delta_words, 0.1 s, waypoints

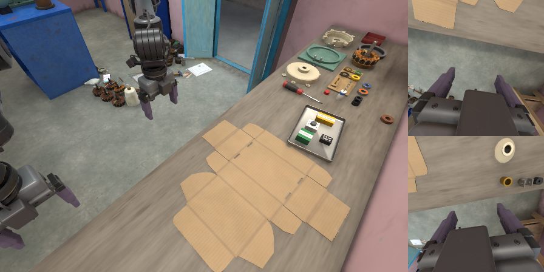R -298 412 130, 0 100 0, -68 0 -74, 94. L -130 456 502, 0 100 0, -68 0 -74, 94. Base. Camera 1409, 1 77 64, 100 -2 0

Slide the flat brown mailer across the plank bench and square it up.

R down 2 L down 2 B500500500
